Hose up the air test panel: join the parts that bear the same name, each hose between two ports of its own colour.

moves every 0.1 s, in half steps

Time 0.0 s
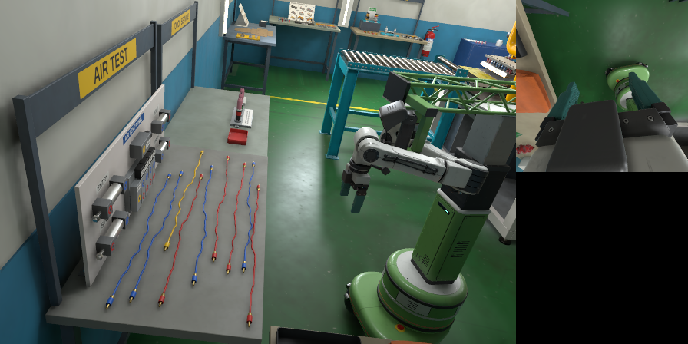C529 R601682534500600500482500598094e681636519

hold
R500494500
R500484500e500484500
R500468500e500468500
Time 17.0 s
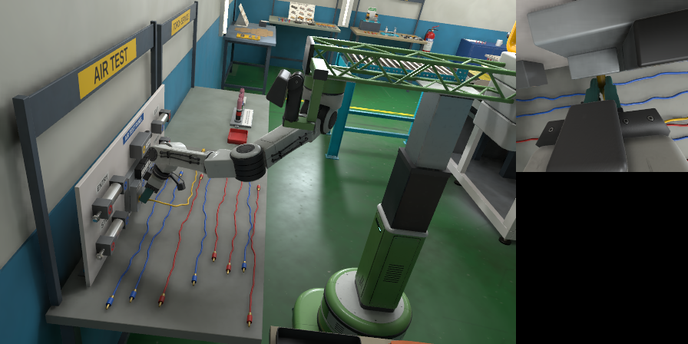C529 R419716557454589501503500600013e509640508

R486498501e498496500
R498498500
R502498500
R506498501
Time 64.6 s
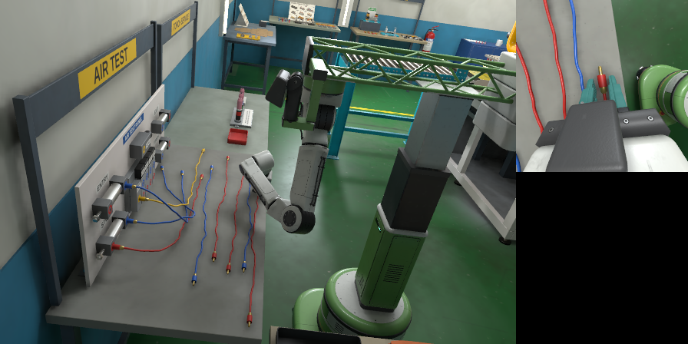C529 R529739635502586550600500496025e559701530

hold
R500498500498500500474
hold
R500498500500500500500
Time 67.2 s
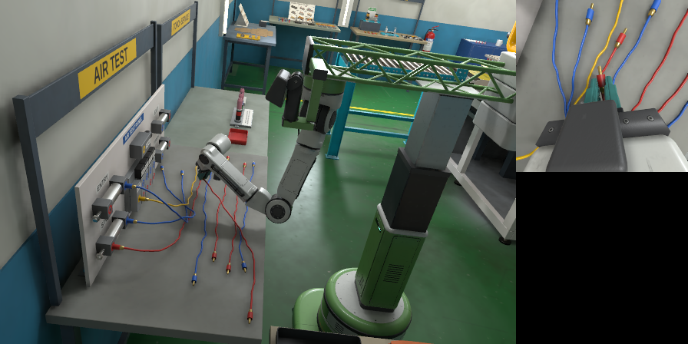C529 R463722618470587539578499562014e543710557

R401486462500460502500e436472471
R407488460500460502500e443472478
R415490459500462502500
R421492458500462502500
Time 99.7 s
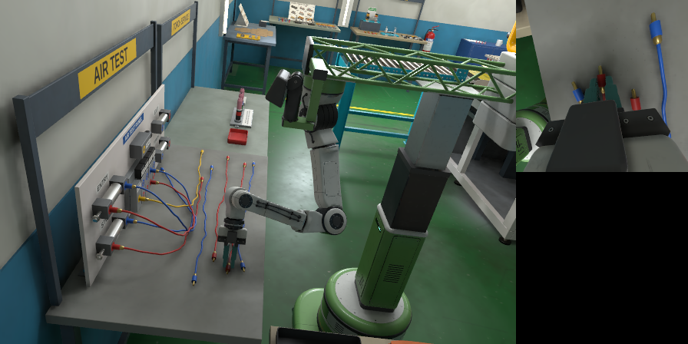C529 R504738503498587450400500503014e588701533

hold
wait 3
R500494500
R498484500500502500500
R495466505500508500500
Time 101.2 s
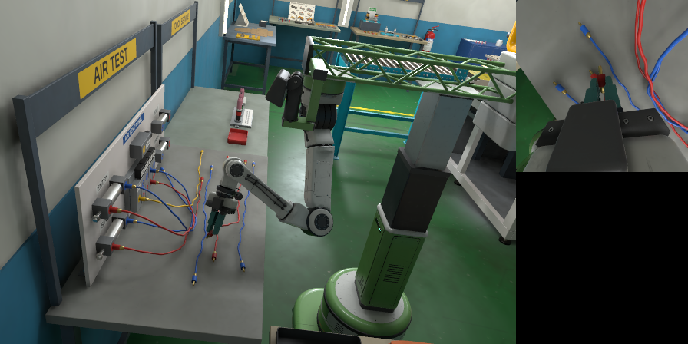C529 R484717522477587456412500547014e572698525

R427460579500538500500e418488485
R428468581500538500500e418486487
R428476581500538500500e420486495
R426486581500538502500e425488502
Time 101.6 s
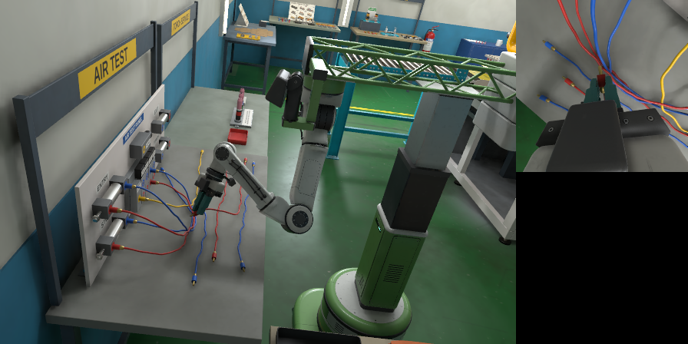C529 R469710539467587464428501569014e554696523

R426494581500538502500e430486505
R428498581502540500500e432486507
R428500581502540500500e432484509
R428504581500538502500e435484512
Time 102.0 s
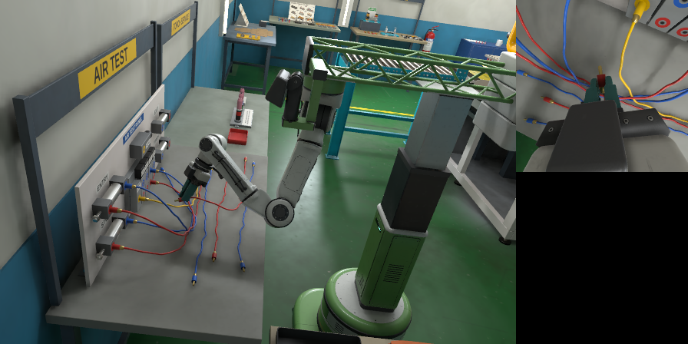C529 R454709556458587475450501587014e539692524

R428510583500538502500e438482516
R431518578500540500500
R435524575500540500500
R443530566502538502500
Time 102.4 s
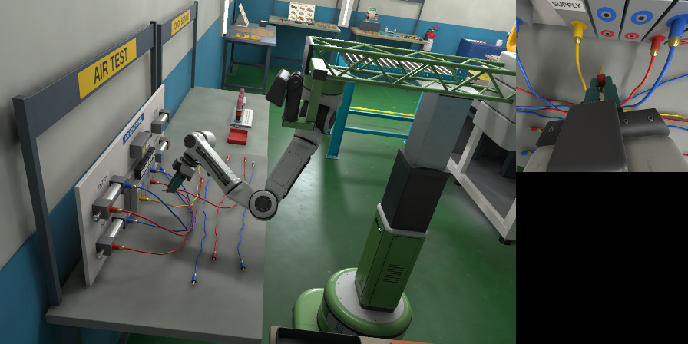C529 R439713573453587487476501597014e526689528

R453534554502538502500
R464534537500532502500
R470532524500526500500
R476522513
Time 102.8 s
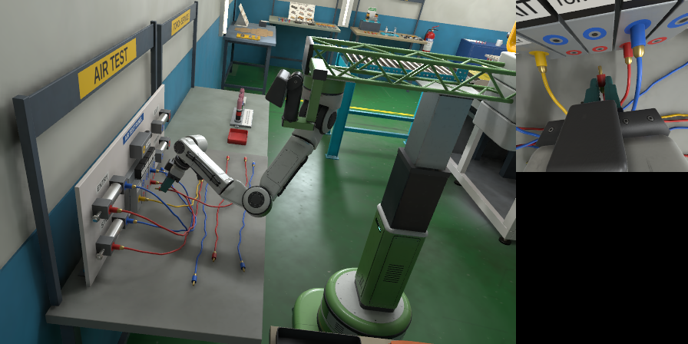C529 R432719582451587498497501600014e522688531

R480510504500506500500
R488502500
R491500498
hold
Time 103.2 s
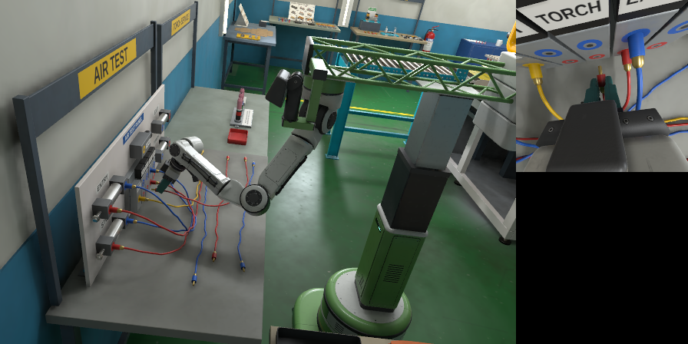C529 R428721583451587501502501600014e520687531

hold
hold
R498496498502498502500
R493494497
R487494498
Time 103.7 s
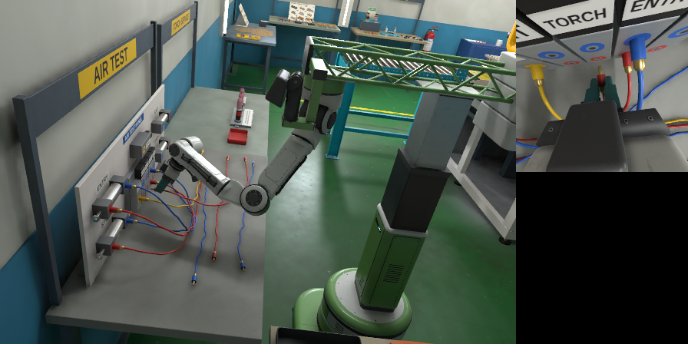C529 R427720583450587501501500600014e520687531

R482498499
R480500500
R480500500e482486501
R478498502
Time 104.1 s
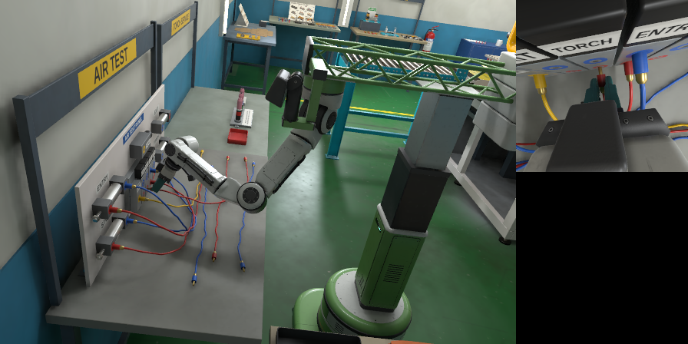C529 R423720583451587501501500600014e517685532

R474498501500502500500
R467498500
R467498500501502504500
R463498499
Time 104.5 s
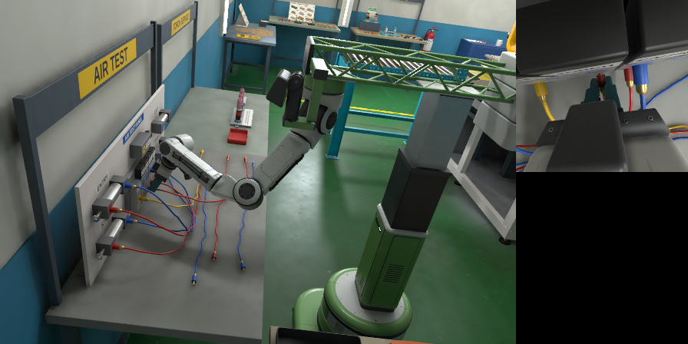C529 R420720583454589501502500600014e513683533

R465498498
hold
R498502500500500500500
hold
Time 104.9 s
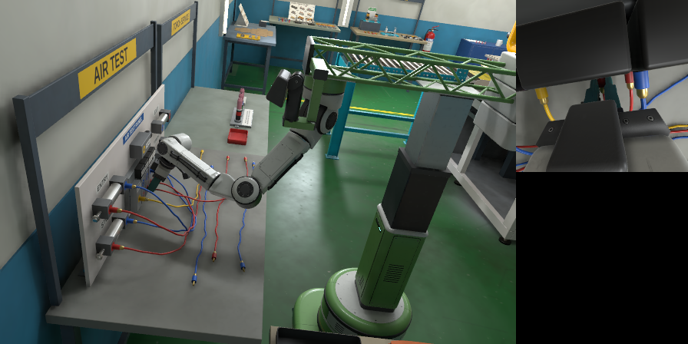C529 R420720583456590502503500600014e512682533

hold
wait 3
R498500500
R500500500
R502500500500500502512
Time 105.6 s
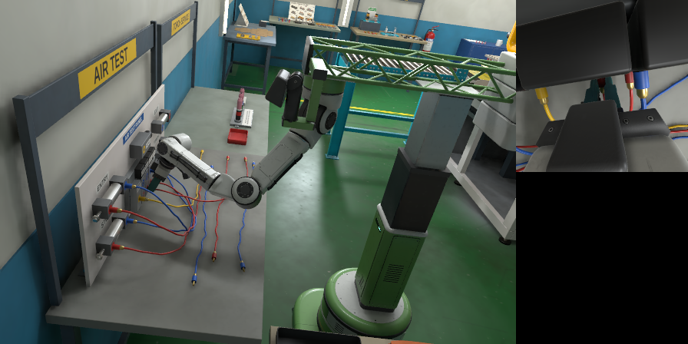C529 R420720583455590502503500600014e512682533

hold
R502500500500500500500
hold
hold
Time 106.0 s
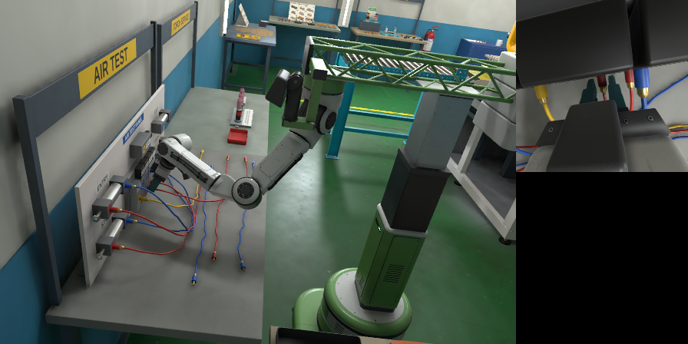C529 R420720583455589502503499600026e513682533

hold
hold
R502494502
R506488501
R516474497500496500500
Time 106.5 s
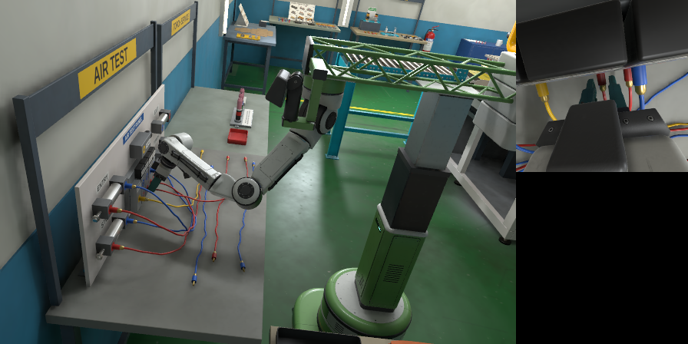C529 R421719583455589502503499600026e513682533

R527462491500492500500
R534456477500482500500
R540458462500470500500
R547464446500464502500e528504476
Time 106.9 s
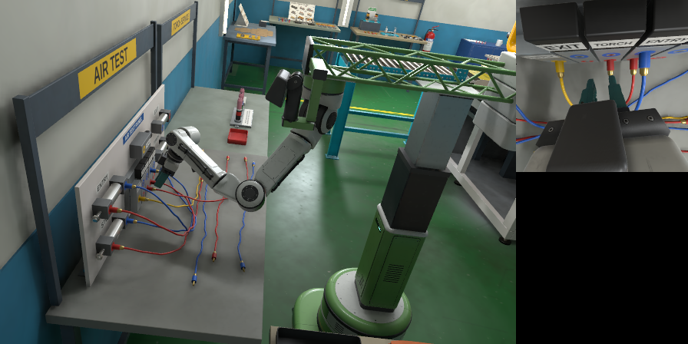C529 R428710577455589495487499599026e516683530

R554470431498462502500e539506470
R560474418500460500500e547510469
R563474411500460500500
R562474407500460500500
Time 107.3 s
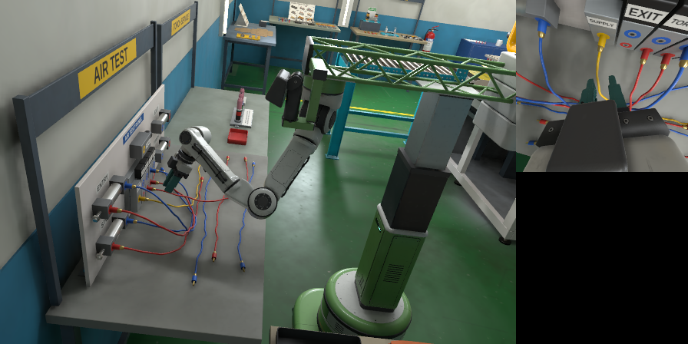C529 R441704560457588482460499592026e526685524

R561474403498460500500
R559474403498460500500e550502472
R559474403498460500500e546488463
R557474404498460500500e543466445
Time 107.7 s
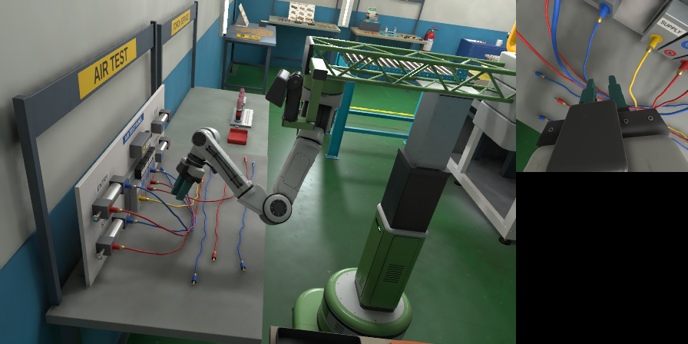C529 R453699540463588470435499576026e536685517

R555476404500460500500e542444433
R553484404500462500500e546434430
R552496407500462500500e551432435
R550518407498462498500e555438445
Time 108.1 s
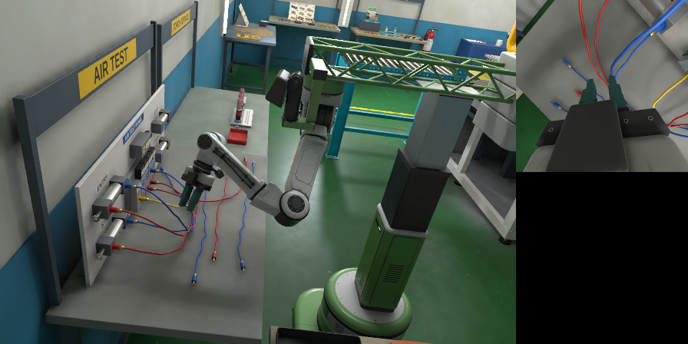C529 R464697520473588460417499555026e547673504

R548538408498462498500e557444455
R546554410500462500500e555460469
R543560413500462500500e552490486
R539564417500462500500e542518504
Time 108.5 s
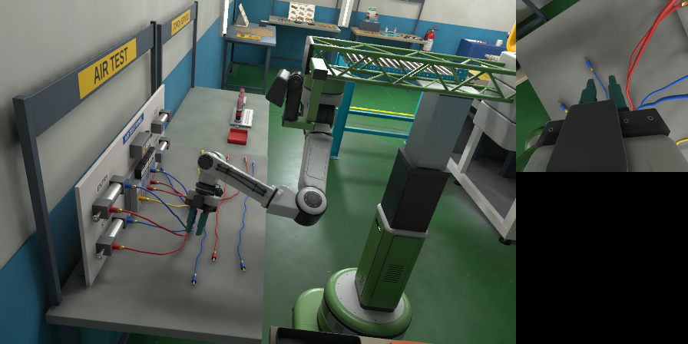C529 R474708501485587454405500530026e558665497

R535566424498462500500e529530513
R527566436498462500500e515530515
R517566450498464500500e499530518
R508562466498472500500e491528518
